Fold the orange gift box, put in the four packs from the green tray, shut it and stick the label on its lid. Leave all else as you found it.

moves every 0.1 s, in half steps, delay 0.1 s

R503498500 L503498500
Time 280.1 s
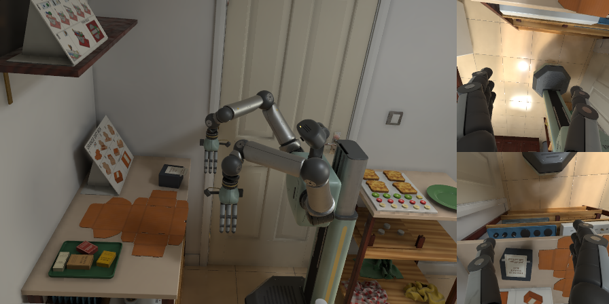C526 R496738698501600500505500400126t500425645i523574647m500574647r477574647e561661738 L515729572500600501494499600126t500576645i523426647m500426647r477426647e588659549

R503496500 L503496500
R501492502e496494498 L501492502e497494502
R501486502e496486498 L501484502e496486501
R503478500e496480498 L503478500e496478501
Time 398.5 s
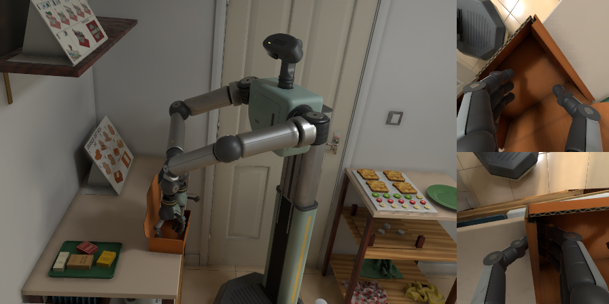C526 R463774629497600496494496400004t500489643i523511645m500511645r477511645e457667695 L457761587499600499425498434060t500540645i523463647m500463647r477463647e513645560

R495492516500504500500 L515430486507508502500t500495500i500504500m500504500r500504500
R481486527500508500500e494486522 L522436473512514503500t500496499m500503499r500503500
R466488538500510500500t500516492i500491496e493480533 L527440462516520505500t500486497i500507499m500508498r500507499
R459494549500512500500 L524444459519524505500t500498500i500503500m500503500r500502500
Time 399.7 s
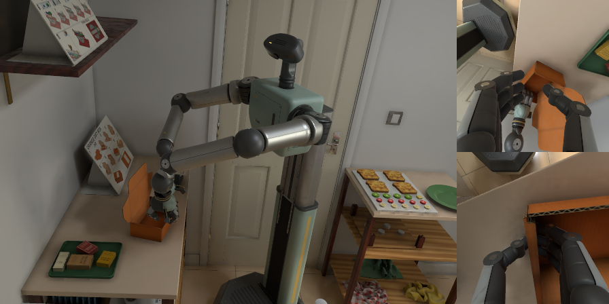C526 R447774647497600497477496403004t500489643i523510645m500511645r477511645e456664712 L453731567497591542402506480029t500525645i523478647m500478647r477478646e526631539

Lt500499500i500501500m500501500r500501500
Lt500497499i500502500m500502500r500501500
Lt500492498i500505499m500505499r500504499
Lt500501500i500500501m500499500r500500501
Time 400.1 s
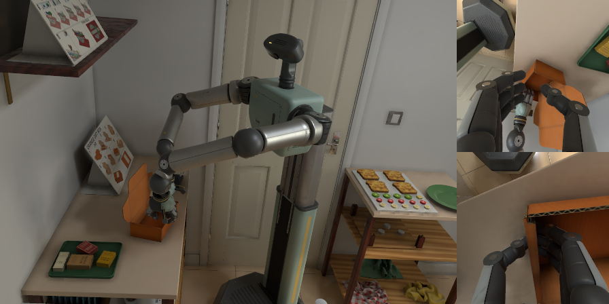C526 R447774647497600497477496403004t500489643i523510645m500511645r477511645e456664712 L453731568497591542402506481023t500521644i523480646m500480646r477480646e526631539

Rt500508497i500495498m500494498r500495498 Lt500502501i500499500m500499500
R499500498t500501500i500499500m500499500r500499500 Lr500498501
Rt500499500i500501500m500501500r500501500
R499500498 Li500499500
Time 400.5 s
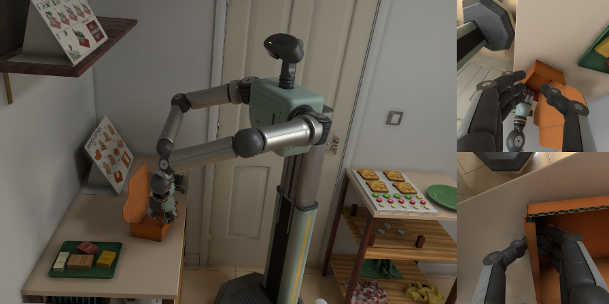C526 R447774647497600497477497403006t500488643i523511646m500512646r477512646e456664712 L453731568497591542402506481025t500522645i523479646m500480646r477479647e526631539

Rt500499500i500501500m500501500r500501500
R502500499i500501500m500501500r500501500
Rt500495500i500505500m500506500r500505500
Rt500491500i500507500m500509500r500508500
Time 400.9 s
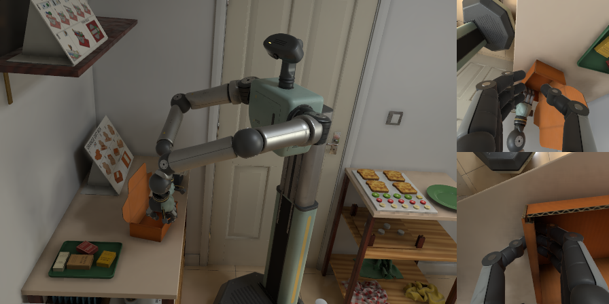C526 R447774647497600497477497403010t500486643i523513646m500514646r477514646e456664711 L453732568497591542402506480025t500523645i523479646m500480646r477479647e526631539

Rt500490501i500507500
R506498501t500494502i500505501m500504501r500504501
R507498502i500503501
Rt500499501
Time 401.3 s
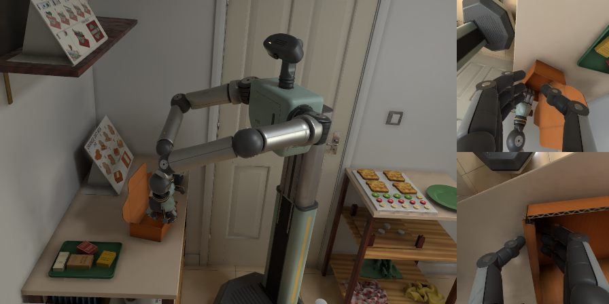C526 R447774647497600497477497403026t500478645i523520646m500521647r477521646e456664712 L453732568497591542402506480025t500523645i523479646m500480646r477479647e526631539

hold
hold
R502472499506498501500t500498500i500503500m500502500r500502500
R502444499511496504500t500496500i500505500m500504500r500504500
R503428498511496504500e486460478
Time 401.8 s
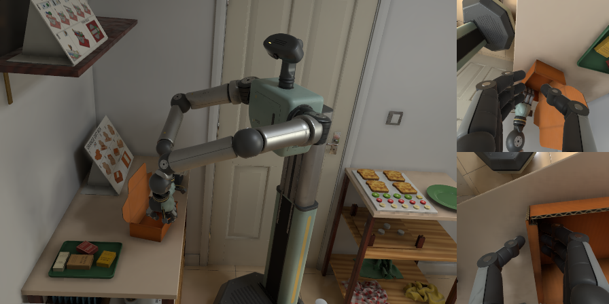C526 R447770647496600500478499403027t500477645i523522647m500522647r477522647e455661710 L453732568497591542402506480025t500523645i523479646m500480646r477479647e526631539

R504424502510498503500
R500428513506498498500e490454500
R497444525504500492500e493454510
R493474530504500489500e496470508
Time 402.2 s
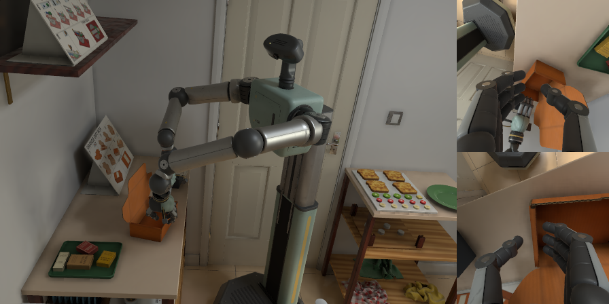C526 R447755649496600505479504402033t500474645i523525647m500525647r477525647e453651711 L453731567497591542402506480025t500523645i523479646m500480646r477479647e526631539

R495502526503500490500e498490501
R497508515e500502500
R498502504500500497500
hold
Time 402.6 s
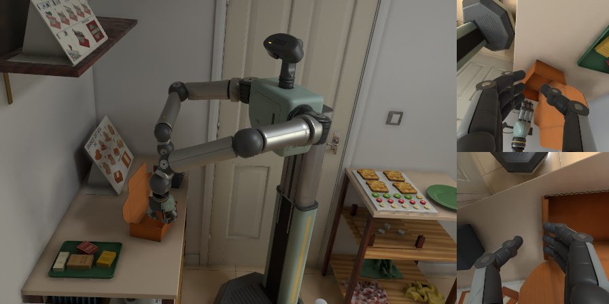C526 R445755653501600507479507402033t500474645i523525647m500525647r477525647e453650712 L452732568498591542402506480025t500523645i523479646m500480646r477479647e526631539

hold
R504508499
R504516499
R502520499
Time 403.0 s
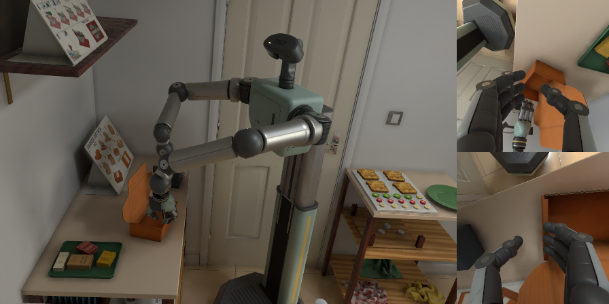C526 R446756653502600507480507402033t500474645i523525647m500525647r477525647e453651712 L453732568497591542402506480025t500523645i523479646m500480646r477479647e526631539

R500520497
R502522499
R501530502m500503501r500503501
R502536503i500504502m500505502r500505502 L500500500
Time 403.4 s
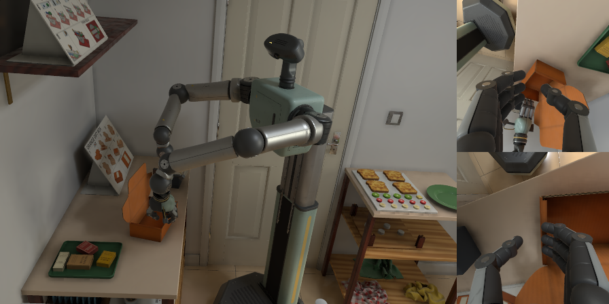C526 R445758652501600505480505402030t500474645i523521645m500521645r477521645e453652711 L453731568497591542402506480025t500523645i523479646m500480646r477479647e526631539

R502542506i500506503m500507503r500507503
Ri500508504m500509504r500509504
R504540512i500511505m500512505r500512505
Ri500513506m500514506r500514506
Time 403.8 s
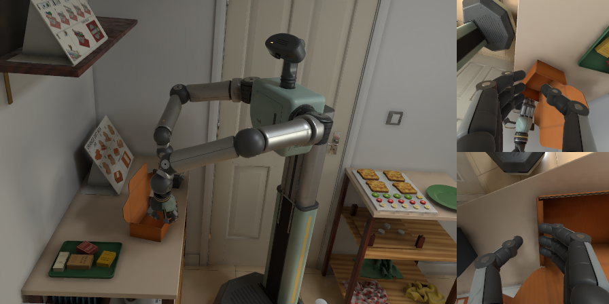C526 R445759650501600504480504402026t500474645i523518643m500517643r477517643e454653711 L454731567497591542402506480025t500523645i523479646m500480646r477479647e526632539

Ri500514506m500516506r500516506
Ri500516506m500517506r500517506
Ri500517506m500519506r500519506
Ri500518506m500520506r500520506
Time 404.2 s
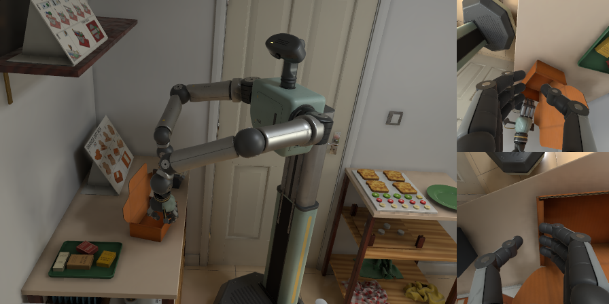C526 R445759651501600503480503402027t500474645i523519644m500518644r477518644e454653712 L454731568497591542402506480025t500523645i523479646m500480646r477479647e526632539

Ri500519506m500521506r500521506
Ri500520506m500522506r500522506
Ri500520506m500523506r500523506
Ri500521506m500523505r500523505
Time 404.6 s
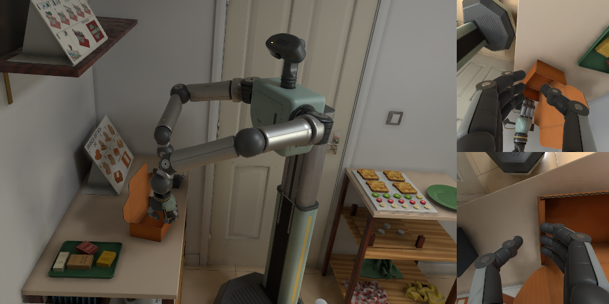C526 R445758651501600503480503402029t500474645i523521645m500520645r477520645e454653712 L454731568497591542402506481025t500523645i523479646m500480646r477479647e526632540

R502548506i500521506m500524505r500524505
R502552506i500522505m500524504r500524504
R496502498500500500500t500501500i500521506m500523505
R496502498m500524505
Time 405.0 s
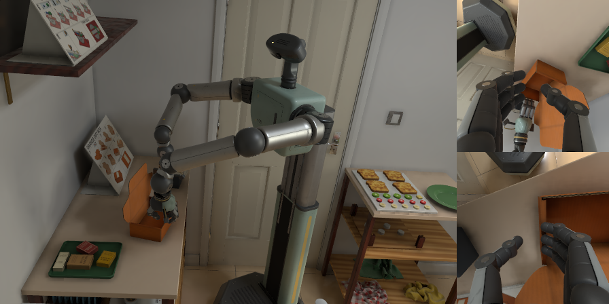C526 R446758652501600503480503402033t500474645i523523647m500524647r477524647e454652714 L454731568497591542402506481025t500523645i523479646m500480646r477479647e526632540

Ri500506501m500502500r500502500 L497500500
Ri500488497m500486497r500485498
Ri500485496m500482496r500482497
Ri500487496
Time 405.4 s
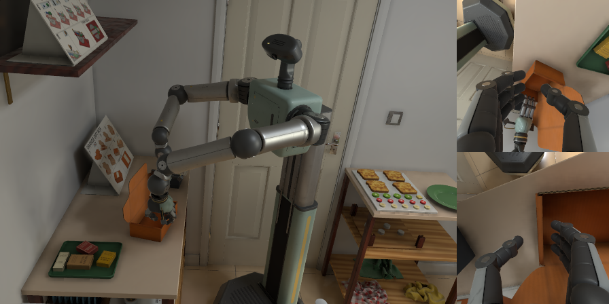C526 R444759651501600503480503402044t500474645i523537651m500536649r477537649e454653713 L452732567498591542402507480025t500523645i523479646m500480646r477479647e526631539

R506494501t500499500i500494498m500495499r500495499 L517500489498502501500t500503500i500497500m500497500r500497499
R502486493i500498499 L548504451491510502500t500506500i500494500m500493500r500494499
R510468487500496500500 L583504414484518505500t500509500i500491500m500490500r500490500
R536442491498486501500 L601500398481522505500t500511500i500489500m500489500r500489500e567478439
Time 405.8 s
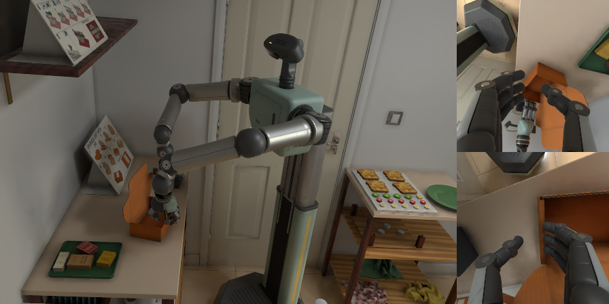C526 R445756651501600503480503402034t500474645i523525647m500525647r477525647e454651713 L459732561499593537401504485032t500526645i523476646m500476646r477476646e533627532

R558428501495472504500 L604500398481522505500t500512500i500488500m500488500r500488500e571494441
R566434510491458504500 L602500402481522505500t500513500i500488500m500488500r500488500e571498448
R562448513490450503500 L600500406481522505500t500512500i500489500m500489500r500489500e575496453
R560454512490446503500 L595500407481522505500e577508456
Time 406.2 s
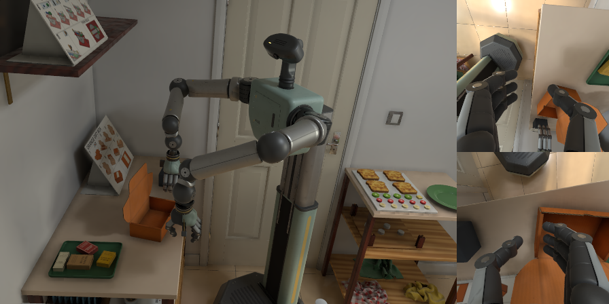C526 R457743651498600498504498400034t500474645i523525647m500525647r477525647e454645721 L482732539500597524400500501058t500538645i523462647m500462646r477462646e551625519

R550460510491452504500 L594502403480522503500e584510459
R529478505494472502500 L598502400480522503500e592510463
R511494502 L599502402481522505500
L596500402481522505500e595508476
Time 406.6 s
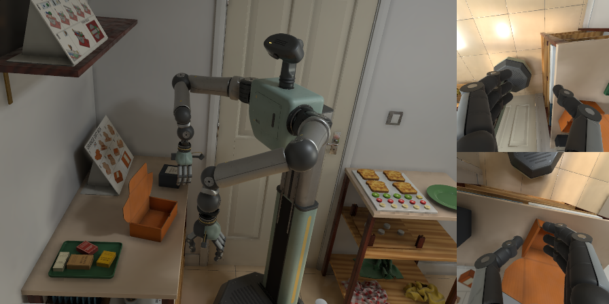C526 R465736652498600491532493405034t500474645i523525647m500525647r477525647e456642726 L503733518500599510402498518070t500544645i523457646m500457646r477457646e572627511

L586502415482520503500e587518482
L549500455e542512493
L516498488496504501500
hold
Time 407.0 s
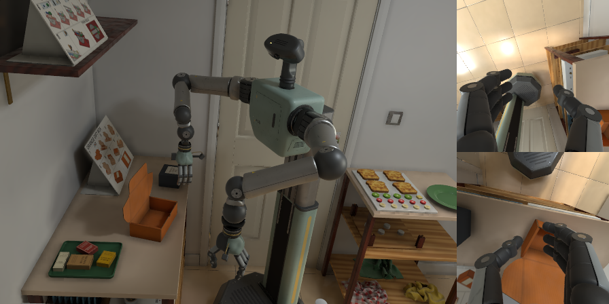C526 R465736652498600492531493405034t500474645i523525647m500525647r477525647e456642726 L517733503498600501404498529070t500545645i523457646m500457646r477457646e585629509

hold
hold
hold
R502498503 L502498503
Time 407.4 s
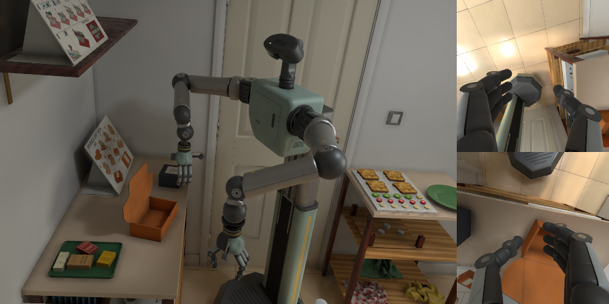C526 R465736652498600492531493405034t500474645i523525647m500525647r477525647e456642726 L517733503498600500404498529070t500545645i523457646m500457646r477457646e585629509

L501498504
R501500504
hold
hold
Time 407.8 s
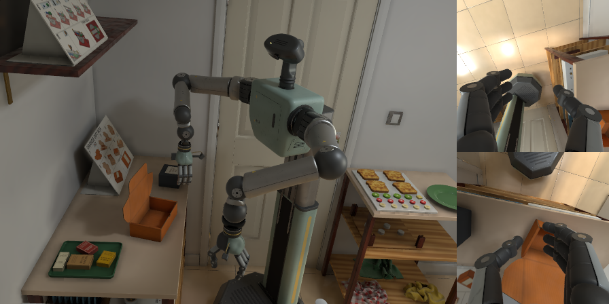C526 R465736652498600492531493405034t500474645i523525647m500525647r477525647e456642726 L517733504498600500404498529070t500545645i523457646m500457646r477457646e585629509

hold
B500502496
B501506489
B503511479
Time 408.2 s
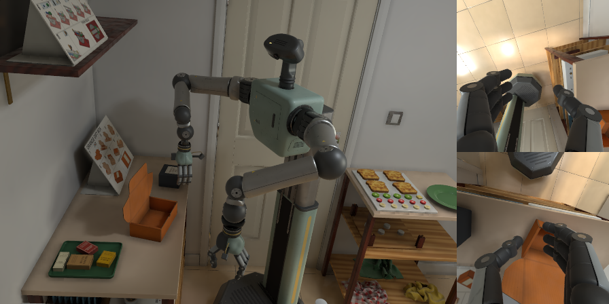C526 R465736653498600492530493405034t500474645i523525647m500525647r477525647e457643727 L516733504498600500405498530070t500545645i523457646m500457646r477457646e583629508

B505516470
B506522460
B507527452
B508531443
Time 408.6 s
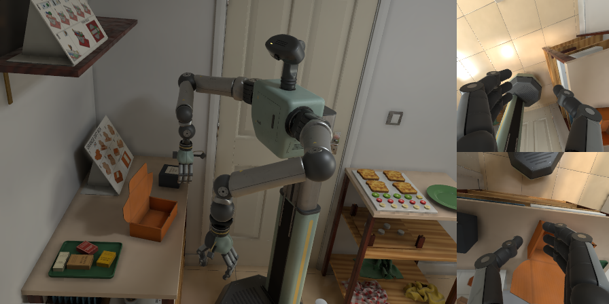C526 R467736657497600492521493402034t500474645i523525647m500525647r477525647e468643732 L502733503498600500408498539070t500545645i523457646m500457646r477457646e568629499

B510534438
B511536433
B512540426
B512542422
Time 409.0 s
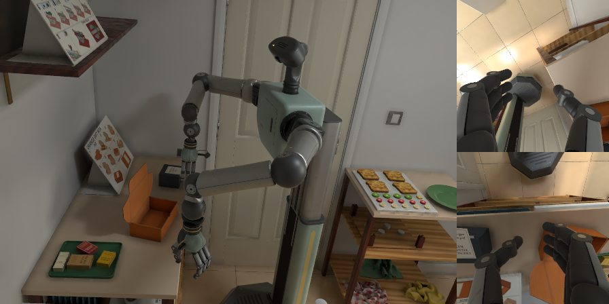C526 R472736663496600493502493400034t500474645i523525647m500525647r477525647e488643737 L477733506498600501417498556070t500545645i523457646m500457646r477457646e539629489

B513543420
B514542420
B514543419
B513543420
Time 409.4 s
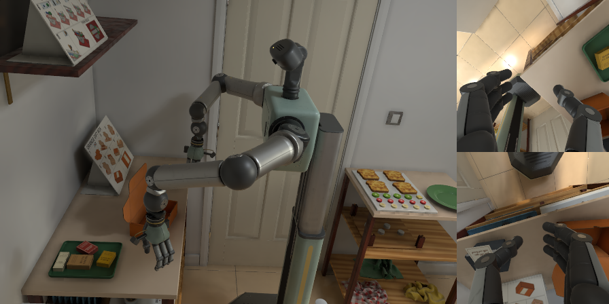C526 R479736670494600494478493403034t500474645i523525647m500525647r477525647e513643738 L447733516499600501433498574070t500545645i523457646m500457646r477457646e502629485

B512541424
B512540426
B511536433
B510533437
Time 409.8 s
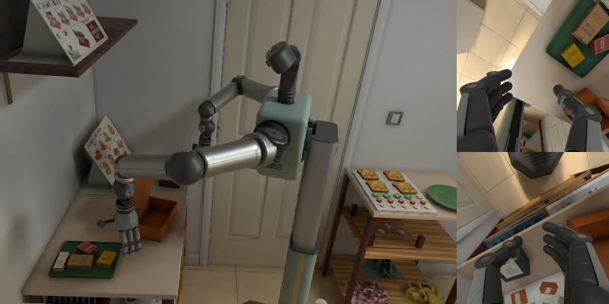C526 R488736674493600496456493410034t500474645i523525647m500525647r477525647e535643733 L421733531499600502452498588070t500545645i523457646m500457646r477457646e469629489

B508529445
B507526452
B506522460
R504498499 B504516471
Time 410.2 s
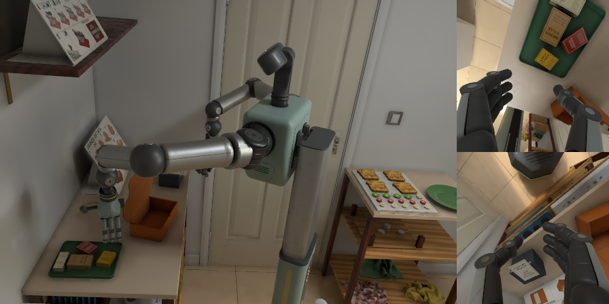C526 R494736676492600497442493419034t500474645i523525647m500525647r477525647e550643727 L405733546499600502467498594070t500545645i523457646m500457646r477457646e448629495

B502511481
B501505490
hold
hold
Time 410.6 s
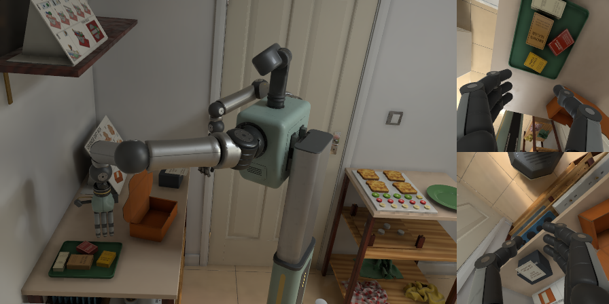C526 R496736676492600497438493422034t500474645i523525647m500525647r477525647e553642725 L401733551499600502471498596070t500545645i523457646m500457646r477457646e443629497

hold
hold
hold
R502500499 L502500499
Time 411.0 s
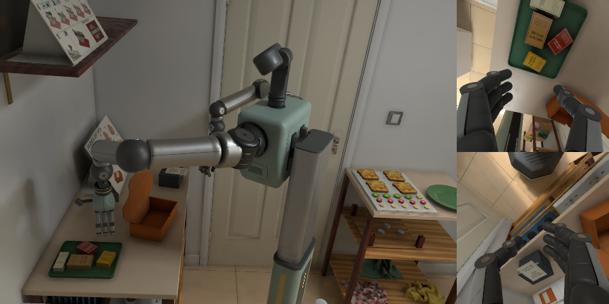C526 R496736677492600497438493422034t500474645i523525647m500525647r477525647e553643725 L401733552499600502471498596070t500545645i523457646m500457646r477457646e443629498

R503510500e497512500 L503508500e496512505
R503526500e497528500 L503524500e496528505
R503542500e497540500 L503540500e496540505
R503548500e497546500 L503548500e496542508
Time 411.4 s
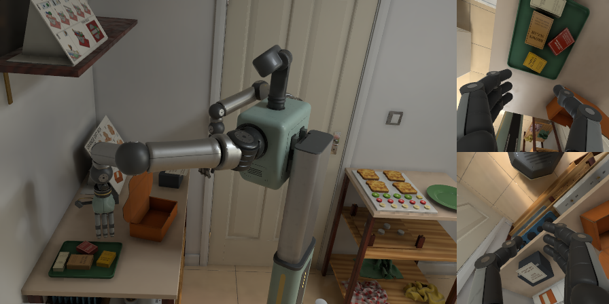C526 R496740677492600497438493422034t500474645i523525647m500525647r477525647e553648725 L401737551499600502471498596070t500545645i523457646m500457646r477457646e443634498

R503548500e497548500 L502548499e498544507
R502542499e499546498 L502542499e498546504
R502534499e497536500 L504534499e498538504
R503528500e498532501 L504528499e498534504
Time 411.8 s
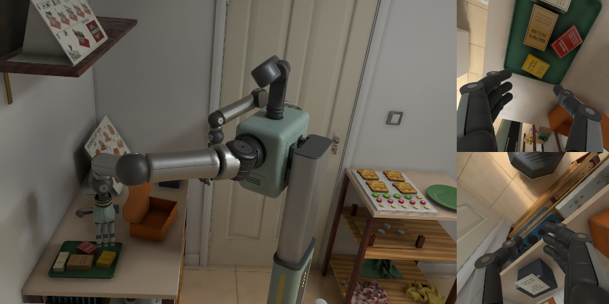C526 R496751677492600497438493422034t500474645i523525647m500525647r477525647e553657725 L401747551499600502471498596070t500545645i523457646m500457646r477457646e443643498

R503516500e500524500 L503514500e500528503
hold
hold
hold
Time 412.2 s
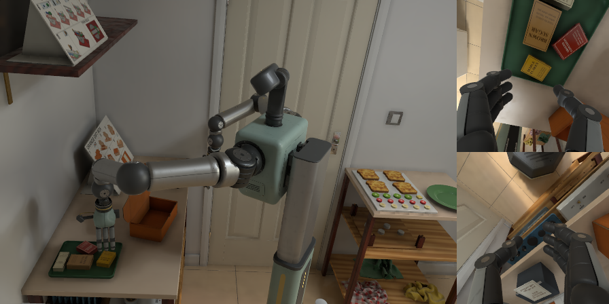C526 R496753677492600497438493422034t500474645i523525647m500525647r477525647e553660725 L401750551499600502471498596070t500545645i523457646m500457646r477457646e443646497

hold
L493502498500502500500
L450510493500514500500
L402518487497526500500
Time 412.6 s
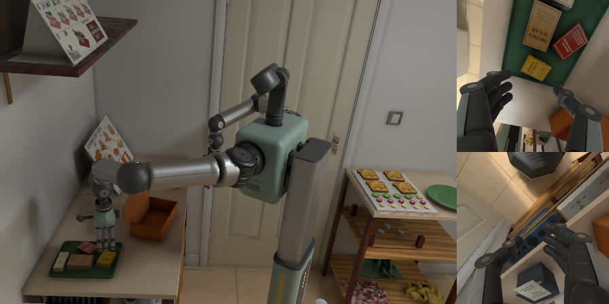C526 R496754677492600497438493422034t500474645i523525647m500525647r477525647e553660725 L399751551499600502473498596070t500545645i523457646m500457646r477457646e442647500

L383522486497530500500e463520583
L389522486497528500500e466528594
L427514490500520500500e478524570
L475500497
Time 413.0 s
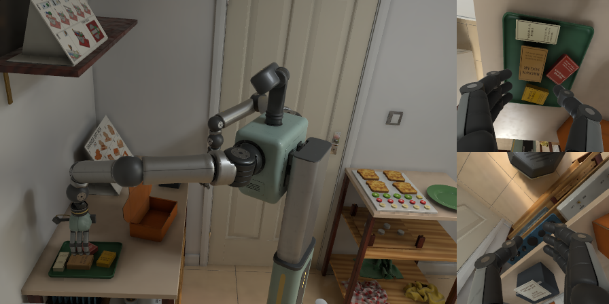C526 R496754677492600497438493422034t500474645i523525647m500525647r477525647e553660725 L375756547501600500494500600070t500545645i523457646m500457646r477457646e435651517

L500494497
hold
L503498498498500501500
hold
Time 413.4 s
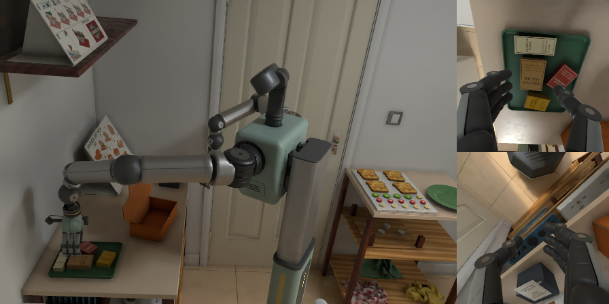C526 R497753677492600497438493422034t500474645i523525647m500525647r477525647e553660725 L374755547500600501496499600070t500545645i523457646m500457646r477457646e435651517

L503518500
L509562498e498550511
L512588496e499564516
L509580496
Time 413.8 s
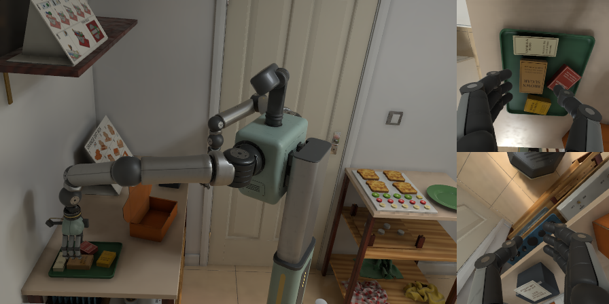C526 R496754677492600497438493422034t500474645i523525647m500525647r477525647e553660725 L374761547500600500496500600070t500545645i523457646m500457646r477457646e435655517

L503546500t500497500i500503500m500503500r500503500
L504520502t500493500i500506500m500507500r500507500
Lt500490500i500510500m500510500r500510500
Lt500498500i500501500m500501500r500501500
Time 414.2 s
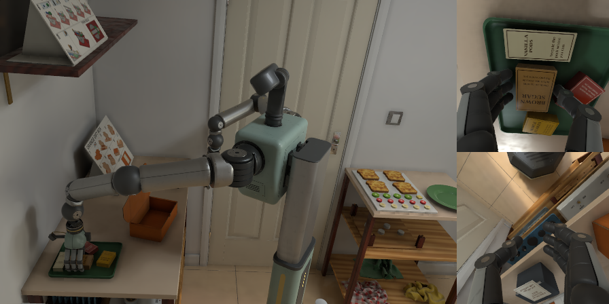C526 R496754677492600497438493422034t500474645i523525647m500525647r477525647e553660725 L375773547500600500496500600063t500541645i523460646m500461646r477461646e434663520

Lt500495500i500502500m500502500r500502500
Lt500492499i500502500m500503500r500503500
Lt500491499i500504500
Lt500491499i500505500m500505500r500506500
Li500506499m500506499
Lt500491498r500506499
hold
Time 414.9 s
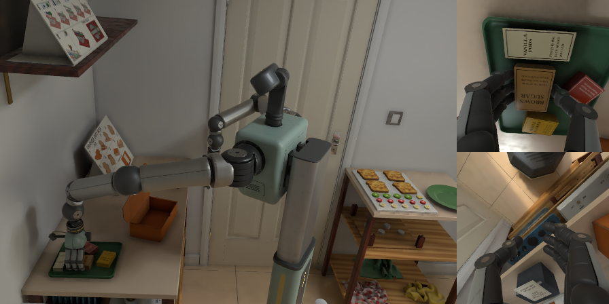C526 R496754677492600497438493422034t500474645i523525647m500525647r477525647e553660725 L375773547500600500496500600055t500537645i523464646m500464646r477464647e435663520

L503486500
L503458500
L513430500501496502500
L541408504500482500500
L574410511500464500500
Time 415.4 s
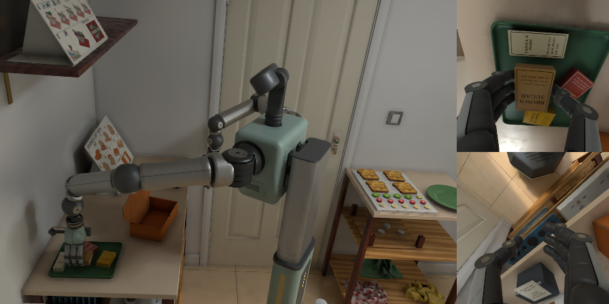C526 R496754677492600497438493422034t500474645i523525647m500525647r477525647e553660725 L377763547500600500493500600055t500537645i523465646m500464646r477464646e436655512

L605438518500448500500
L625466523500436500500
L632478528499432498500e522496450
L627480539500434497500
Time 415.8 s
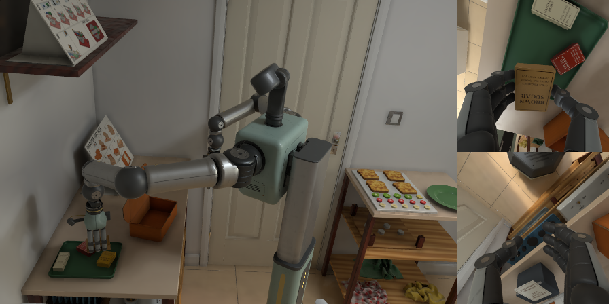C526 R496754677492600497438493422034t500474645i523525647m500525647r477525647e553660725 L400752551499600500454500589055t500537645i523465646m500464646r477464646e443652497

L624484557502434499500
L611490574499438498500
L602490591500440497500e470484566
L589492603500446497500e461480587
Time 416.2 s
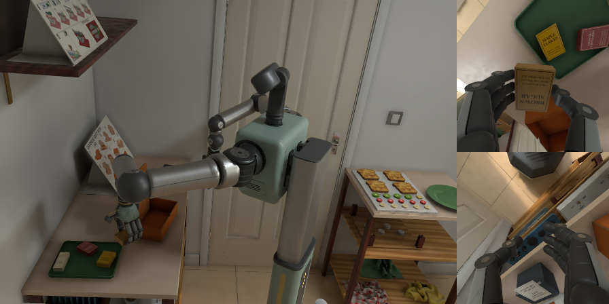C526 R496754677492600497438493422034t500474645i523525647m500525647r477525647e553660725 L425749565499600500418500558055t500537645i523465646m500464646r477464646e441651501

L574494614500454497500e460478613
L556498620500464497500e465480629
L535498625500476500500e475490635
L522498631500482500500e485496639
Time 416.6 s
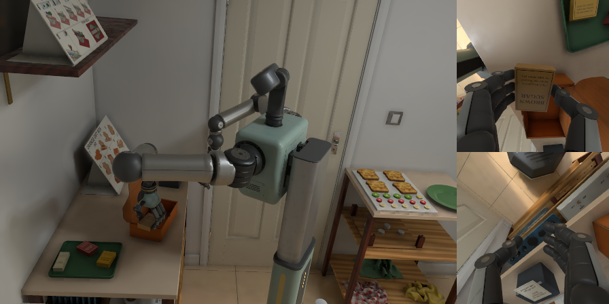C526 R496754677492600497438493422034t500474645i523525647m500525647r477525647e553660725 L438749590500600499405500530055t500537645i523465646m500464646r477464646e433648528

L518500632502486499500e499486641
L511508627502488499500e508492630
L501526607501492502500e512516609
L497538575500494500500e512530579
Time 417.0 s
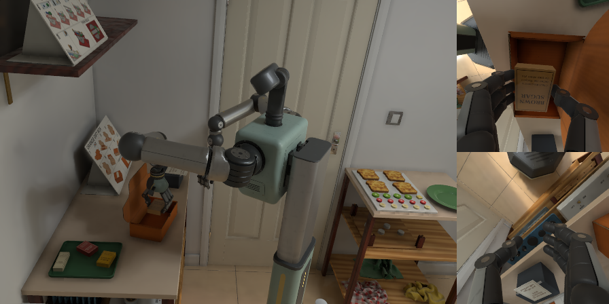C526 R496754677492600497438493422034t500474645i523525647m500525647r477525647e553660725 L440750619500600499402500520055t500537645i523465646m500464646r477464646e434648555

L495524534
L498506504
hold
hold
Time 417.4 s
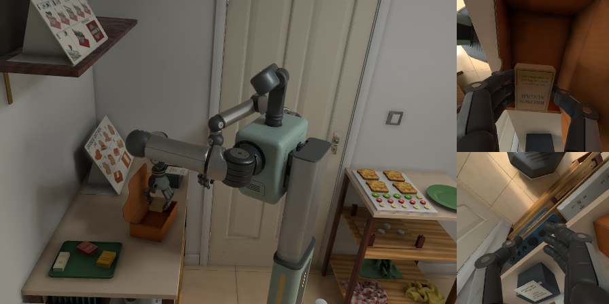C526 R496754677492600497438493422034t500474645i523525647m500525647r477525647e553660725 L439755626500600499402500519055t500537645i523465646m500464646r477464646e435650560

hold
hold
L499498498
hold
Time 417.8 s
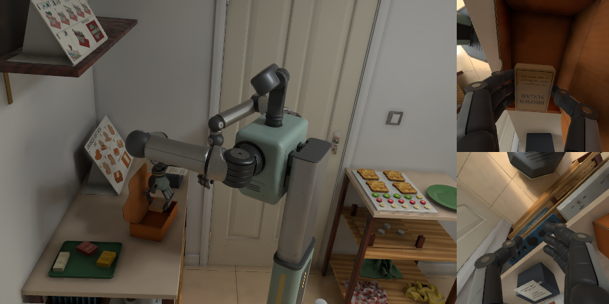C526 R496754677492600497438493422034t500474645i523525647m500525647r477525647e553660725 L439755626500600499402500519055t500537645i523465646m500464646r477464646e435650560

hold
hold
L498532507
L494564515
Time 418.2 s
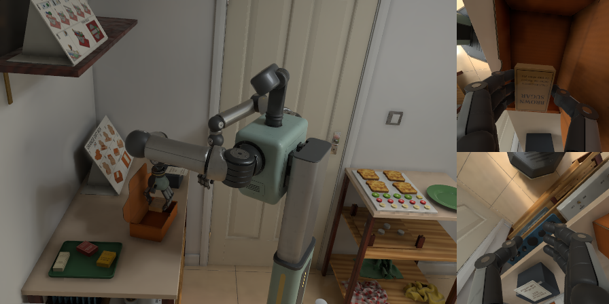C526 R497754677492600497438493422034t500474645i523525647m500525647r477525647e553660725 L439757626500600500402500519055t500537645i523465646m500464646r477464646e435651561

L497576512
L499562508
L500550500
L502536499
